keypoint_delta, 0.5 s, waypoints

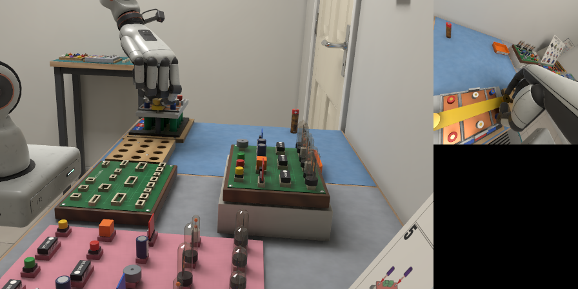R -136 251 1079, -1 100 0, 67 1 -74, 13, tips 25 42 154, 25 90 157, 9 62 105, -14 57 94, -31 56 85. Base. Camera 338, 1 31 95, 100 -4 0

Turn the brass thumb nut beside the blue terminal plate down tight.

R499499499498500485508499516t499502500i500495500m499500500r500500500l500500500 B500500500
